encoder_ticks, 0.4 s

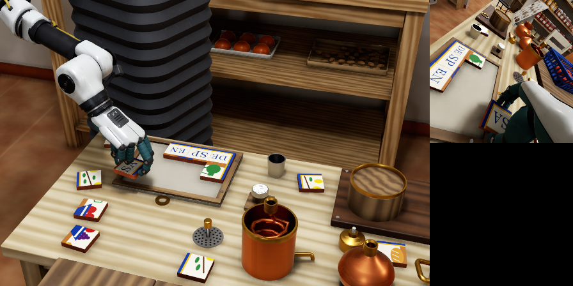R joints -20 46 99 47 -39 -4, 358 -442 825, 0 0 -100, 99 16 0, 51, tips 15 12 125, 23 77 125, 6 78 125, -10 43 56, -22 42 50. Torso joints 449. Base. Camera 1154 -1146 1579, -52 65 -56, 78 62 0
1820,2577,3174,2577,1604,2007,51,15,12,125,23,77,125,6,78,125,-10,43,56,-22,42,50,449,0,0,2048

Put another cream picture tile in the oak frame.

1828,2604,3173,2738,1580,1789,36,16,23,124,23,71,124,6,71,123,-11,44,55,-21,42,50,449,0,0,2048
